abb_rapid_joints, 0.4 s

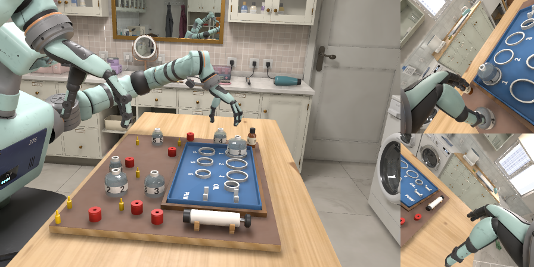R joints 156 86 -89 99 -116 114 -172, 512 -256 277, 0 0 -100, 100 0 0, 81, tips 13 -10 103, 18 89 104, 3 90 105. L joints 102 82 -55 88 112 -91 51, 652 320 110, 0 0 -100, -99 15 0, 65, tips 12 -1 104, 18 -78 105, 3 -78 105. Torso joints 95. Base. Camera 751 -708 425, -16 93 -33, 98 18 4
T_ROB_R: MoveAbsJ [156.4,86.4,-88.8,98.8,-115.6,114.5,-172.5], vmax, fine, tool0;
T_ROB_R: g_MoveTo 80.6;
T_ROB_R: Set_thumb [12.6,-10.3,103.3];
T_ROB_R: Set_index [17.8,89.0,104.3];
T_ROB_R: Set_middle [3.4,89.6,105.3];
T_ROB_L: MoveAbsJ [102.2,81.7,-55.2,87.9,112.0,-90.5,50.8], vmax, fine, tool0;
T_ROB_L: g_MoveTo 65.1;
T_ROB_L: Set_thumb [12.3,-0.6,104.4];
T_ROB_L: Set_index [17.9,-78.0,105.1];
T_ROB_L: Set_middle [3.3,-78.5,105.5];
Set_torso [94.6];
Set_base [0.0,0.0,0.0];

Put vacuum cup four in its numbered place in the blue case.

T_ROB_R: MoveAbsJ [156.4,86.3,-88.8,98.7,-115.7,114.4,-172.5], vmax, fine, tool0;
T_ROB_L: MoveAbsJ [98.3,86.5,-54.9,91.8,111.3,-87.5,51.7], vmax, fine, tool0;
T_ROB_L: g_MoveTo 65.4;
T_ROB_L: Set_thumb [12.3,0.0,104.4];
T_ROB_L: Set_index [17.9,-78.2,105.1];
T_ROB_L: Set_middle [3.3,-78.6,105.4];
Set_base [0.2,0.0,0.0];
